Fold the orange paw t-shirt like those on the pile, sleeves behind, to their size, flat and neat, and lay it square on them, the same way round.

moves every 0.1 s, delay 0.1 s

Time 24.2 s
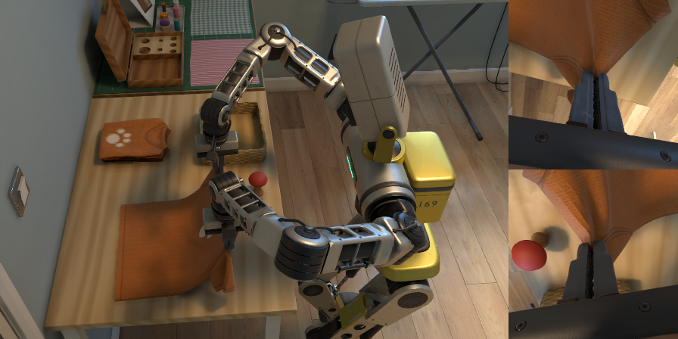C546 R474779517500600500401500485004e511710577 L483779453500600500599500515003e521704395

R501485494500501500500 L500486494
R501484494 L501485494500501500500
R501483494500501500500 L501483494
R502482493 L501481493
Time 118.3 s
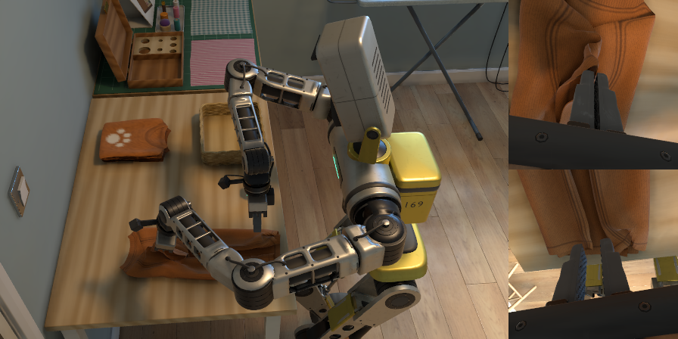C546 R501791477502599484494516598016e489725557 L436801471471592524504476597002e499743404

R507503520502500499505 L501502511488500504500
R508504521502499499500e506497516 L502503510487501504500
R508504522503499499503 L501503510486501505500
R508503522503500498500 L502504510485501504500
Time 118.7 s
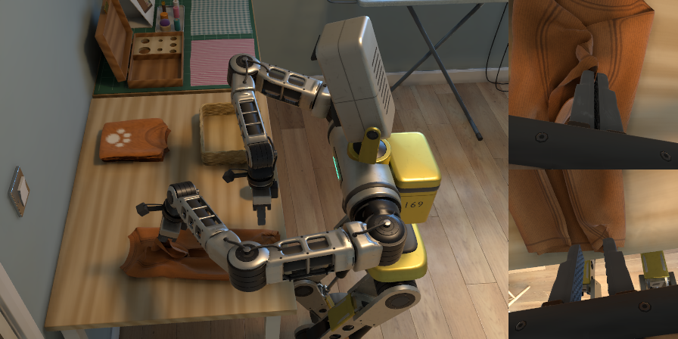C546 R504792486503599486493514599021e491725563 L437802476465594508506494600002e496740413

R507503521502500498503 L502505510484502503500
R506503518502500499500 L502506510484502502500
R505503515502500499503 L502507509484502502500
R504502511 L502508508485502502500
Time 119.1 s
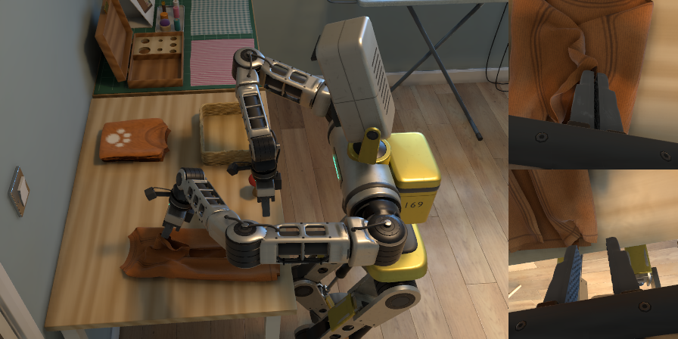C546 R507794495505599490494510599027e494725570 L437804480461591486508518598002e495738427

R503501507501500500500 L502509508486502501500
R501500503501500500500 L502508507487502501500
R500500501 L502507506488502502500
L501507504489502502500
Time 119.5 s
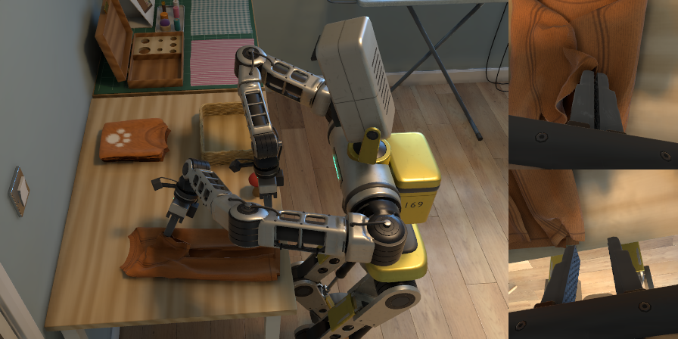C546 R509794498505599491493509599030e495726573 L438807484459585468510539591002e496741441

L501506504491501501508
L501501504
L501498503499500500511
L500497502
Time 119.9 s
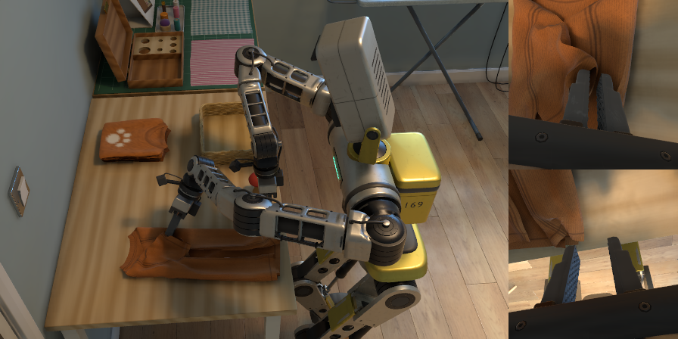C546 R509794498506599492494509599030e495726573 L439809486457580459511551586010e498743450

L500496504
L501493505503500500500
L501491505505500501500
L501490504506500501500
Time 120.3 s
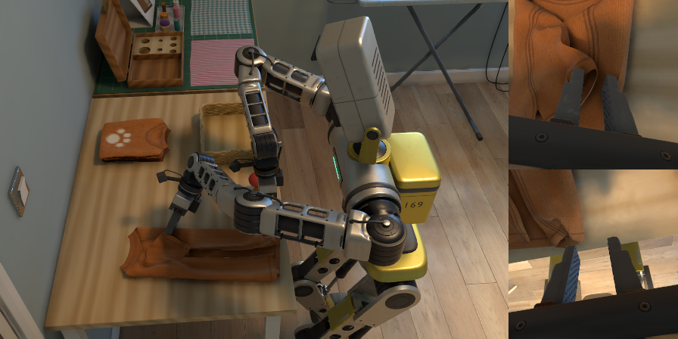C546 R509794498506599491494509599030e495726573 L439807487457581460511549586020e498742450

L501491504506500500506
L499491500506500500500
L498492496507499499505
L497490492511499498500
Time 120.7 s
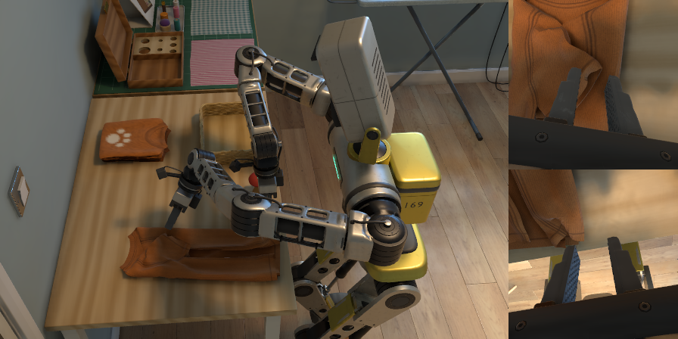C546 R509794498506599491494509599030e495726573 L439803488456583467511541590026e497739445

L496487488515498498504e495488463
L495485487517498499500e496488461
L495486488516498499505
L496488491513498498500
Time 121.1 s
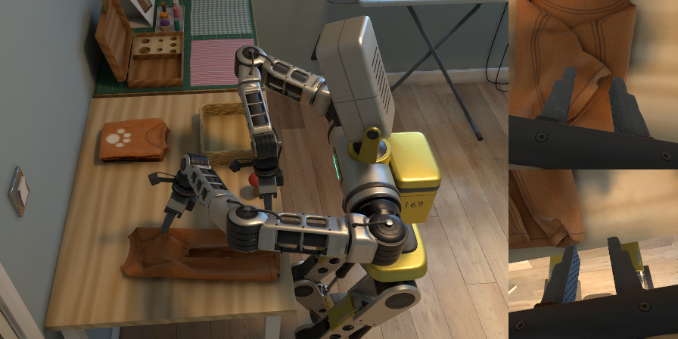C546 R509794498506599491494509599030e495725573 L437798484458589484509521597035e495734431

L497492494509499499500
L498496497504500500500
hold
hold
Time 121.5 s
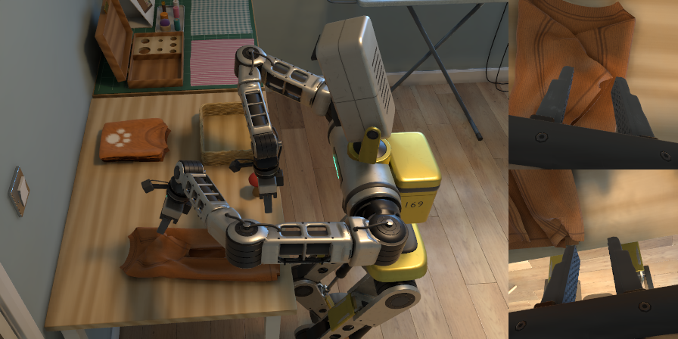C546 R509794498506599491494509599030e495726573 L436794481459591496508507599040e495733422

hold
L497503498501500499507
L494505496501499498517
L492507494501499497500
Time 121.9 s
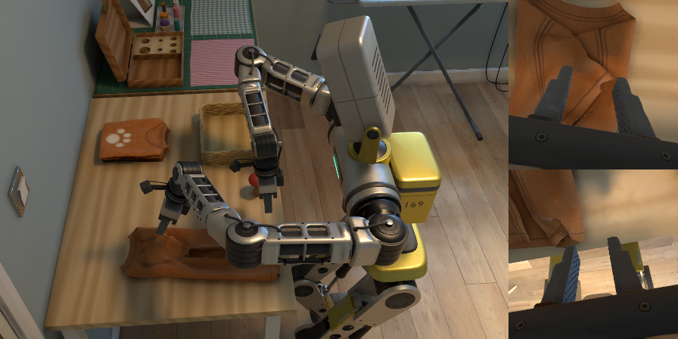C546 R509794498506599491494509599030e495726573 L435795480460592497508507599056e495734422

L491508494502499497511
L490510494502499497500
L490511494502498497513
L491512495502498496500
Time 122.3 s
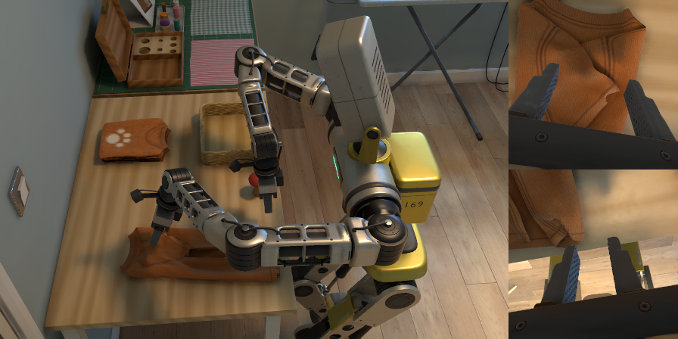C546 R509794498506599492494509599030e495726573 L431799478465594499506504600081e495737422

L493514496502499496504
L494514497502499497500
L495514497501499498500
L497514498500499498500
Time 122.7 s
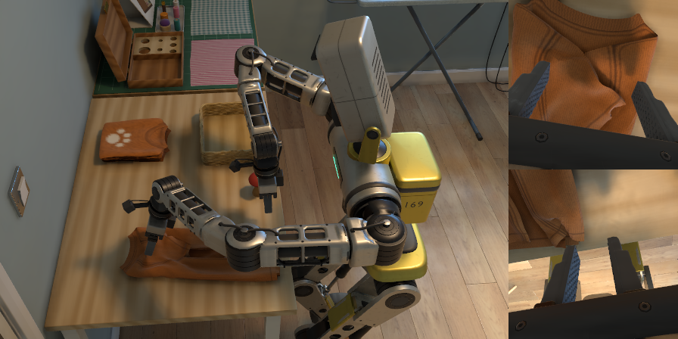C546 R509794498506599492494509599030e495726573 L428805476470595501504501600085e495741425

L498514499500499498503
L498512499
L499510499501499499500
hold
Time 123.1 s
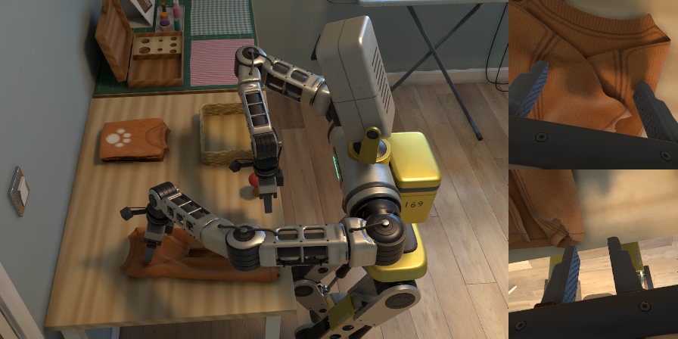C546 R509794498506599492494509599030e495726573 L427810475472596501503500600088e495745427

L500502500500500500500
hold
hold
L499501500
L499505500
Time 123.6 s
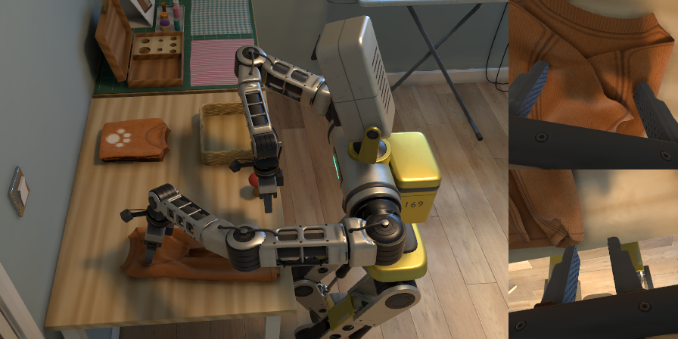C546 R509794498506599492494509599030e495726573 L427811475473596501502500600088e495746428

L499507500
L499505500
L499504500
hold
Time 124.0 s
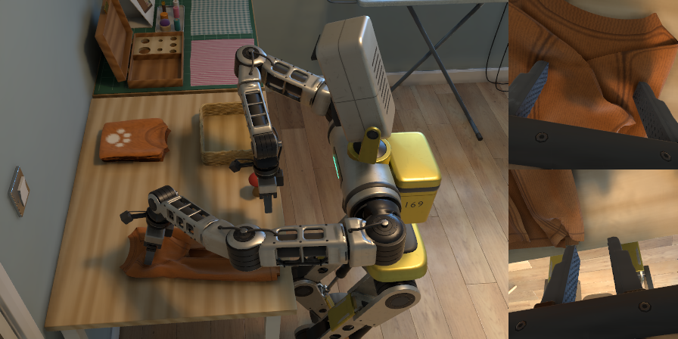C546 R509794498506599492494509599030e495726573 L427813475473596501502500600088e495747429

hold
hold
L500503500500500500505
hold
hold
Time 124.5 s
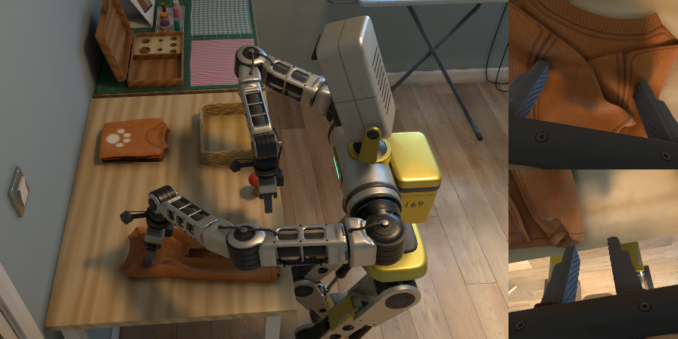C546 R509794498505599491494509599030e495726573 L426813475473596500502500600092e495747429

L501501499
L501500500501500500506
L500502500
L499503500500500500506
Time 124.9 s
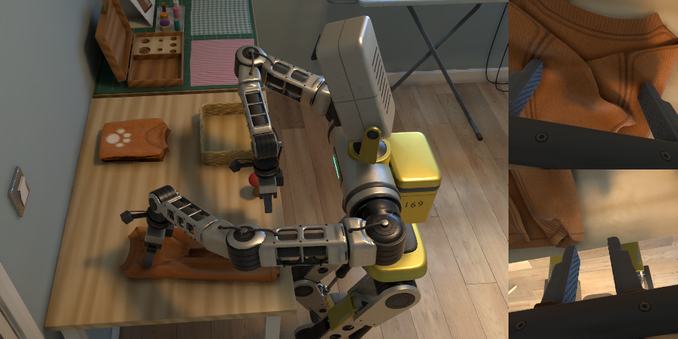C546 R509794498506599492494509599030e495726573 L427813475472596500502500600099e495747429

hold
L500503499500500500505
hold
hold
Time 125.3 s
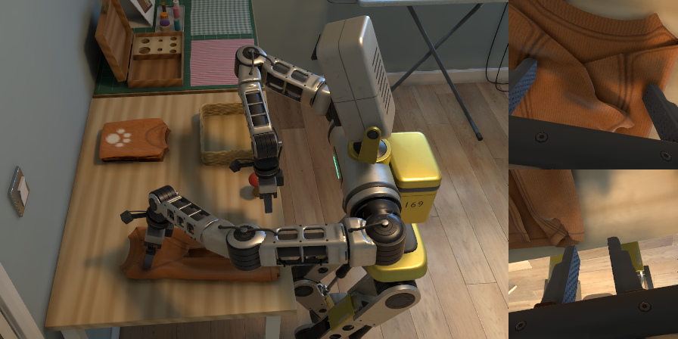C546 R509794498505599491494509599030e495726573 L426813475472596500502500600110e495747429

hold
hold
R499500500500492501500 L500496500500501499493
R498500501499485501500 L500489499500502498490
R498499501499482501500 L501485499500502498500
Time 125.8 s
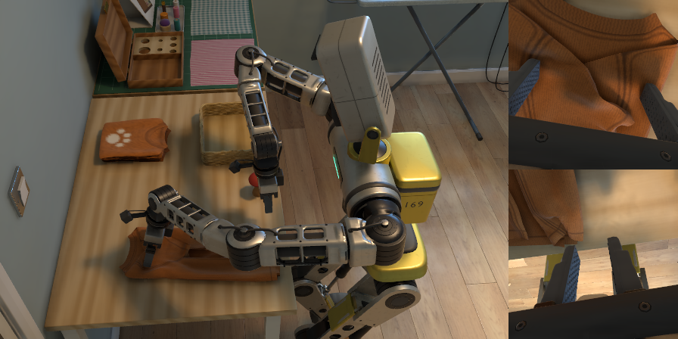C546 R508794498505600492485509599030e495726573 L426812475473596500504501600100e495746429

R499499502499482501500 L501483499500502499495
R499499501499481501500 L502484500500502499500
R498499501499481502500 L502486499499502498495
R498499501499481502500 L502488499499504498500
